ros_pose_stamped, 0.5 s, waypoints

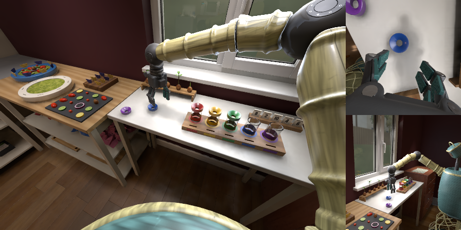R 693 228 884, -1 -1 -100, 77 -64 0, 78. Base. Camera 132 19 1299, 73 17 -67, 23 -97 0
pose: {position: {x: 0.6929, y: 0.2276, z: 0.8836}, orientation: {x: 0.906, y: 0.422, z: -0.005, w: 0.003}}
gripper: {position: 0.0782}
base: {forward: 0.0000, left: 0.0000, turn_left: 0.000}

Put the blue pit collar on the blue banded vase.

pose: {position: {x: 0.7006, y: 0.2750, z: 0.8442}, orientation: {x: 0.906, y: 0.422, z: -0.001, w: 0.002}}
